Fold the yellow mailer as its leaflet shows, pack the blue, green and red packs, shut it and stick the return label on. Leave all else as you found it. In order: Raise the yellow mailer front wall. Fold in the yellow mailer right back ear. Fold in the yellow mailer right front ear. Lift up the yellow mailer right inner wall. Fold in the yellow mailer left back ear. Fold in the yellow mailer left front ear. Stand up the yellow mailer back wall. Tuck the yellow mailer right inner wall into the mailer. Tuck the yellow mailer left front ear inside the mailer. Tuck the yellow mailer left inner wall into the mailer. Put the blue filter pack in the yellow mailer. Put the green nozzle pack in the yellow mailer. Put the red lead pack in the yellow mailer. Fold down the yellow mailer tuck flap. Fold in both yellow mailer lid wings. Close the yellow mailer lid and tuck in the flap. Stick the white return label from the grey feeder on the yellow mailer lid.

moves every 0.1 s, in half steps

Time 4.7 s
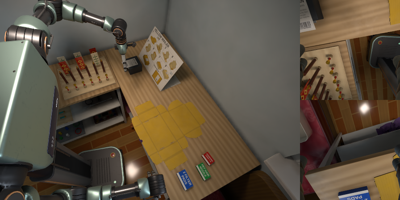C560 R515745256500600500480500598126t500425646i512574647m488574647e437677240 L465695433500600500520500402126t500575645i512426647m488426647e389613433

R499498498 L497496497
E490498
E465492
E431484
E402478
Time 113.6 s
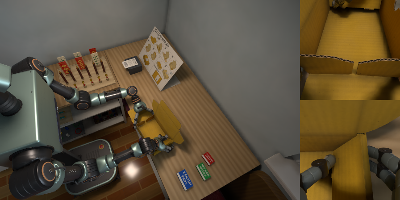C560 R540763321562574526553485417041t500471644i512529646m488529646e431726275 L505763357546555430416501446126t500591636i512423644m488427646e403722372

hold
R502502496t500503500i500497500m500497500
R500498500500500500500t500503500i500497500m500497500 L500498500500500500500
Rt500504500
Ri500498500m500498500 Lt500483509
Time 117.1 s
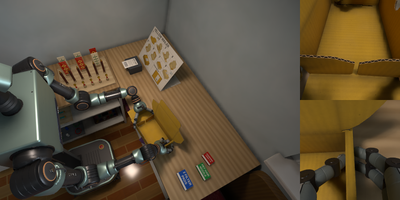C560 R541763319563569537554496416005t500489644i512512646m488511645e432727267 L505763357546555430416501445126t500595633i512420643m488425646e403722372

R495492496518500483500t500504499 Lt500504496i500495498m500494497
R497492492522500483500t500502499i500497499m500494498 Lt500510490i500482487m500480487
R498494495516500483500t500501499i500500499m500496499 Lt500510490i500481485
R498502499507500488500i500501500m500497499 Lt500505495i500488491
R497512501t500503499i500500501 Lt500500499i500497498
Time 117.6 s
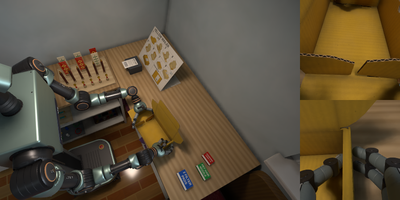C560 R541762318570556545554501416007t500487645i512511646m488510645e426728262 L505762356546555430416501446126t500601626i512405633m488406634e403722372

R497518501t500503499i500499500m500498500 Lt500498502
R496522498i500498499 Lt500496504
R496526498t500504499i500498499m500497500 Lt500495505i500501500
R494528500i500498499m500496499
Rt500505498i500497499m500497499
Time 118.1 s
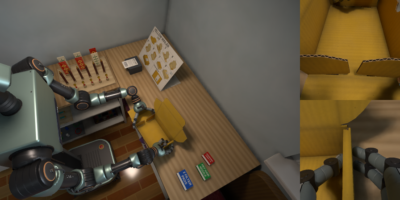C560 R542763318569558544554500416006t500487645i512511646m488510646e428728263 L505762357546555430416501446126t500597631i512406633m488405633e403721372

R493524497504500495500t500505498
hold
hold
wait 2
L498498499
L498496499
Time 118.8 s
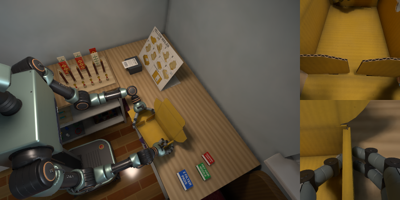C560 R542763318568558544554501416006t500487645i512510646m488510645e428728263 L504762357546555430416501446126t500596631i512406634m488405633e403722372

hold
hold
R493528497
R493532497
hold
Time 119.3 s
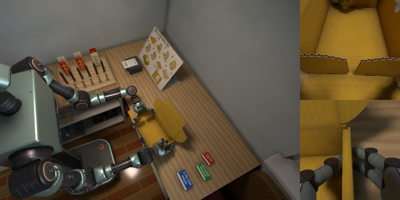C560 R542763318568558544553500415006t500487645i512510646m488510645e428728263 L504762357546555430416501446126t500596631i512406634m488405633e403722372

hold
R492536499
R492540499
hold
Li500498499
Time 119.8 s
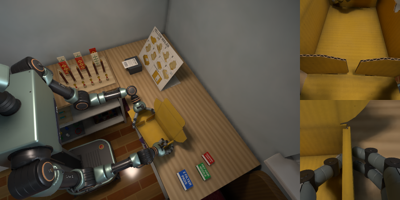C560 R542764318568559543553500415006t500487645i512510645m488510645e429728263 L504762357546554430416501446126t500596631i512406634m488405633e403722372

R493540497
Li500497499
Li500499500
hold
R492532499t500504499i500498500m500498500 L501498503i500501500
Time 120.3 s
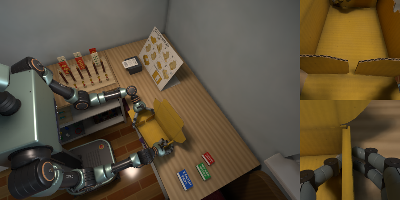C560 R542764318568559543553500415006t500487645i512510645m488510645e429728263 L504762357546554430416501446126t500596631i512404633m488405633e403722372

R492502499t500501500i500499500m500499500 L491486518i500501500
R493476497t500499500i500501500m500501500 L477472534
R494472498t500497500i500502500m500502500 L470464542
Rt500496500i500504500m500503500 L467464538
Rt500496500i500505500m500505500 L477478523
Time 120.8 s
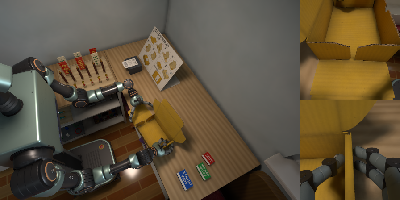C560 R541760318569556545554501416012t500484645i512513646m488513646e427729262 L498755366546555430416501446126t500596631i512405633m488405633e398724377

R497490501t500493500i500508500m500508500
R502468501i500507500m500507500
R503442499i500506500m500506500
R498430499
R496436498
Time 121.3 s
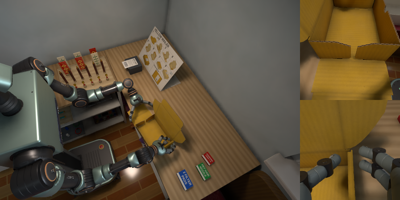C560 R541748318570556545554501416027t500478645i512521646m488521646e427728262 L498755366546555430416501446126t500596631i512405633m488405633e397724378

R498462499i500501501
hold
hold
Rm500500501
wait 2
L497498501
hold
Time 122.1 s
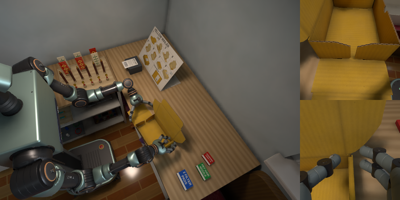C560 R541745318570556545554501416027t500478645i512522647m488522647e428728262 L498755366546555430416501446126t500596631i512405633m488405633e397724378

R498498499 L497498501
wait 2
L497498501t500498501i500501500m500501500
L506498511500496494500t500490508i500510507m500510507
L516498524503490488500t500488509i500512508m500512508
L523498540504486484500t500488508i500512508m500512508
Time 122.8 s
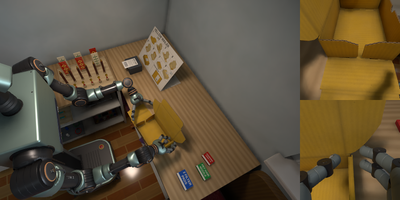C560 R541745318570556545554501416027t500478645i512522647m488522647e428728262 L501754370552553433419506442126t500587638i512414639m488413639e397724379

L527496550504482480500t500487508i500513508m500513508
L530494558505480478500t500489507i500511507m500512507
L528494559507480479500t500491505i500511505m500511505
L526492563507478479500t500491502i500512502m500511502
L523492566508478482500t500493500i500512501m500511501
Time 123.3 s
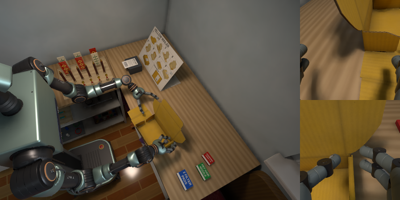C560 R541745318570556545554501416027t500478645i512522647m488522647e428728262 L509753387573544447434524429123t500571646i512431647m488431647e394724385

L519492569508476482500t500495500i500511500m500512500
L517492570509476482500t500496500i500511500m500512500
L512494559508480486500t500491500i500511500m500511500
L508492544506486490500t500491500i500511500m500511500
L503494525502492494500t500491500i500511500m500512500
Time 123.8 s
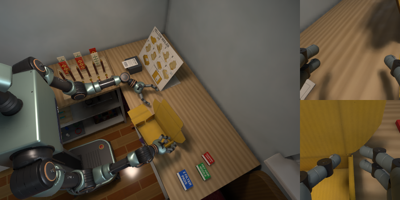C560 R541745318570556545554501416027t500478645i512522647m488522647e428728262 L514751403585537463450536421095t500560646i512448647m488448647e392723390

R498498499 L500496506501496498500t500492500i500511500m500512500
L498498499t500492500i500511500m500512500
Lt500491499i500510500m500505500
Lt500491499i500505500m500505500
Lt500490500i500504500m500504500
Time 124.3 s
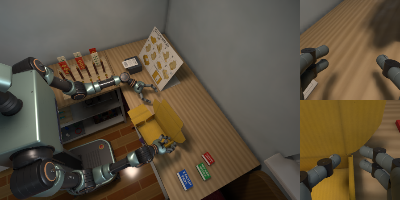C560 R541745318570556545554501416027t500478645i512522647m488522647e428728262 L514751403586536464451537421070t500548645i512461647m488460647e392723391

Lt500490500
Lt500501500m500502500 B497495503
Lt500494499i500508499m500508499 B493484509
Lt500499500i500501500m500501500 B487471517
Lt500490499i500505499m500505499 B482460523
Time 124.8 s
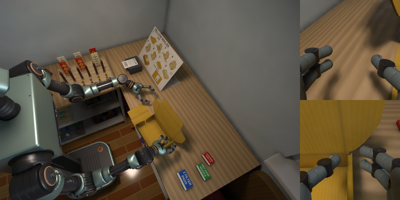C560 R540745316568556547557500418027t500478645i512522647m488522647e429728257 L510752400587536467454536419057t500540645i512466647m488466646e389723384

Lt500497500i500497500m500497500 B478452527
B476445531
B476444532
B475444533
B477448530
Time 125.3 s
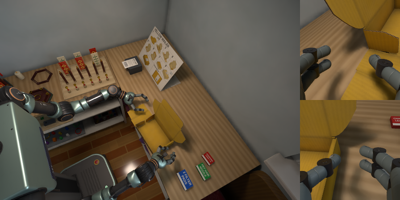C560 R538745302562556555566501425027t500478645i512522647m488522647e434728232 L498751382590537478464537414057t500537645i512464646m488464646e380723354

B480454527
B483462523
B487473517
B493484509
hold
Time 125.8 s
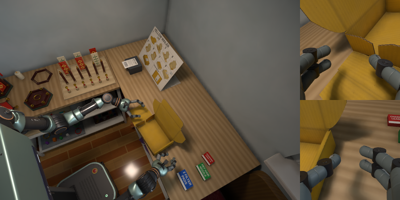C560 R538745294559555559571501429027t500478645i512522647m488522647e439728217 L493751372592537483469537412057t500537645i512464646m488463646e376723334

hold
hold
hold
hold
hold
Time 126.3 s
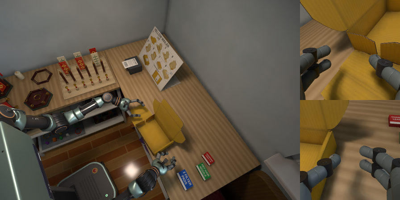C560 R538745296559556559570501429027t500478645i512522647m488522647e439728217 L493751373592536483469536412057t500537645i512464646m488463646e376723334

hold
hold
hold
hold
R497498505492486504500 L491502503501502498500
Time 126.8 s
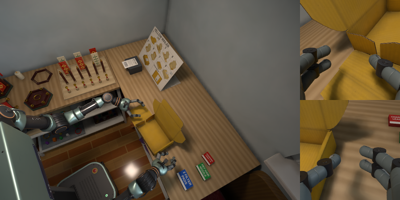C560 R538745296558556559571501430027t500478645i512522647m488522647e439728216 L493751373592536483469537412057t500537645i512464646m488463646e376723334

R494500515484468509500 L480506511503504495500
R488498521479452510500 L474510521506506495500
R480498522476438510500 L469510527507506493500
R470494518477430508500 L465508529506506492500
R464492514480428508500 L462508530507506490500
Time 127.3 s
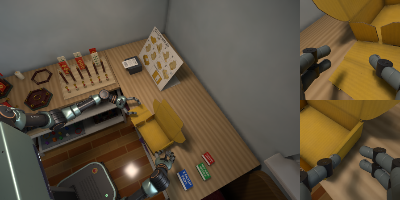C560 R532746301518573566597497476027t500477645i512522647m488522647e455723219 L485754379593532480467543416057t500537645i512464646m488463646e372722339

R459494510487428505500 L463504533507504490500
R455494508491428503500 L460502536510502490500
R451498505496426502500 L458500539510500490500
R448500505501426503500 L460498540508500489500
R453502504503438502500 L466496535507498490500
